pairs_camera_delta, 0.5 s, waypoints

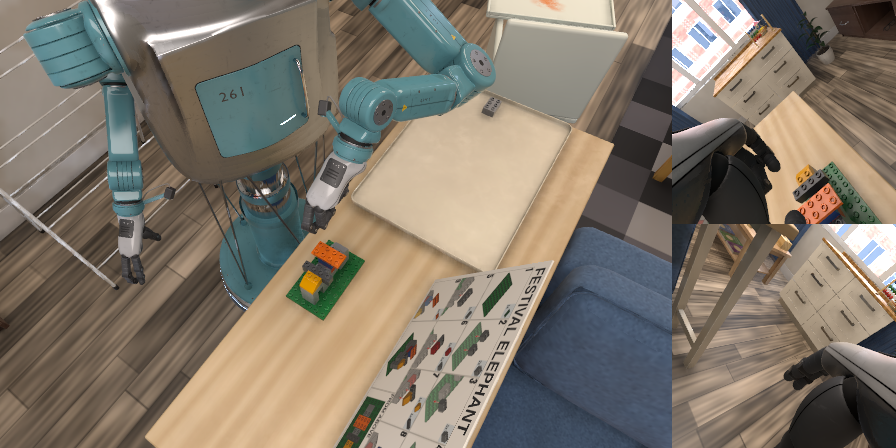R -457 83 1088, 3 51 86, -17 85 -50, 96, tips 15 -12 123, 21 106 124, 4 106 125. L -16 -14 814, 2 52 85, 54 -72 43, 29, tips 16 -16 107, 16 -77 108, 6 -43 74. Base. Camera 1658, -3 -51 -86

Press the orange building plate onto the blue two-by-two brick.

done
